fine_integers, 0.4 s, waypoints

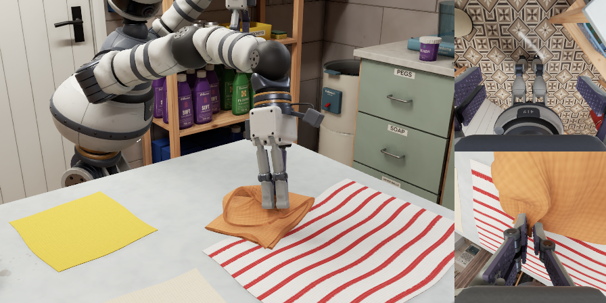R 499 -622 58, 11 -44 -89, 37 85 -37, 7. L 344 -8 196, 0 0 -100, 0 -100 0, 120. Camera 543 -1384 451, -15 91 -38, 99 16 -1
49927,-62188,5777,5128,28324,-6297,701,34380,-792,19612,31412,26,20,11999

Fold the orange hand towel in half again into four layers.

49990,-62317,5317,5040,28327,-5558,549,34377,-795,19599,31412,24,13,12000
